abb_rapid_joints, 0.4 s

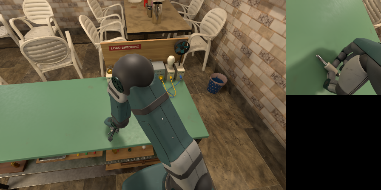R joints -28 37 130 -20 -10, 449 214 -2, -1 -12 -99, 81 58 -8, 3, tips 18 33 106, 18 58 108, 7 43 70. Torso joints 600. Base. Head -15 49. Camera 15 153 769, 64 -17 -75, -26 -97 0
MoveAbsJ [-27.7,36.7,130.5,-19.9,-9.5], vmax, fine, tool0;
g_MoveTo 2.7;
Set_thumb [17.5,33.0,106.3];
Set_index [18.3,58.2,107.9];
Set_middle [6.7,43.3,70.0];
Set_torso [599.6];
Set_base [0.0,0.0,0.0];
Set_head [-15.1,48.6];

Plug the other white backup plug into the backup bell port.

MoveAbsJ [-24.9,37.9,130.8,-23.3,8.8], vmax, fine, tool0;
g_MoveTo 1.7;
Set_thumb [17.0,33.1,106.6];
Set_index [18.4,57.1,107.6];
Set_middle [6.7,43.4,70.3];
